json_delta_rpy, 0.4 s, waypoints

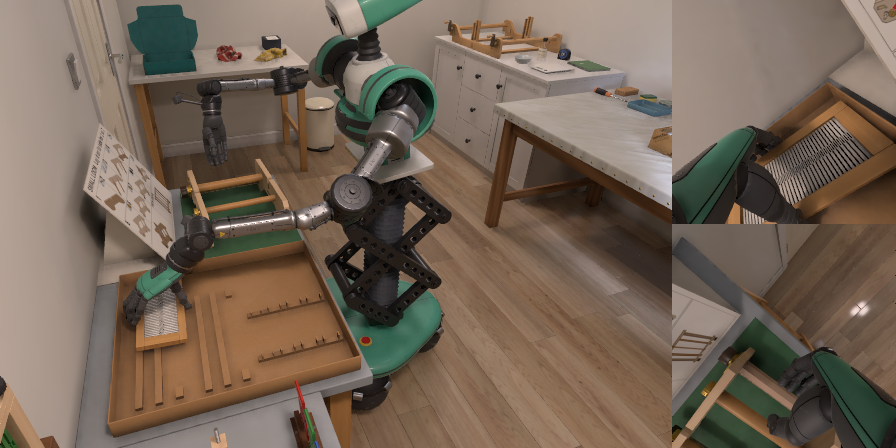R 500 -171 121, 0 87 -50, 10 -49 -86, 38, tips 15 20 124, 21 73 125, 4 74 126, -13 74 122, -27 76 109. L 692 388 22, 5 0 -100, -100 -1 -5, 96, tips 15 11 123, 21 -103 125, 4 -102 125, -12 -102 122, -28 -97 106. Base. Camera 565 1252 750, -27 -80 -54, -95 32 0

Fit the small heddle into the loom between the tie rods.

{"right": {"position": {"x": -0.1, "y": 0.0, "z": -0.1}, "thumb": {"thumb_x": 0.1, "thumb_y": 0.1, "thumb_z": 0.0}, "middle": {"middle_x": 0.0, "middle_y": -0.1, "middle_z": 0.0}, "little": {"little_x": -0.1, "little_y": 0.7, "little_z": -0.1}}, "left": {"position": {"x": -0.6, "y": 0.4, "z": 2.5}, "grip": 0.87, "thumb": {"thumb_x": -0.4, "thumb_y": -23.2, "thumb_z": 4.1}, "index": {"index_x": 0.1, "index_y": 10.9, "index_z": 2.9}, "middle": {"middle_x": 0.0, "middle_y": 7.0, "middle_z": 1.1}, "ring": {"ring_x": 0.1, "ring_y": 2.6, "ring_z": 0.5}, "little": {"little_x": -0.1, "little_y": 0.1, "little_z": 0.0}}, "base": {"forward": 0.1, "left": 0.0, "turn_left": 0.0}}
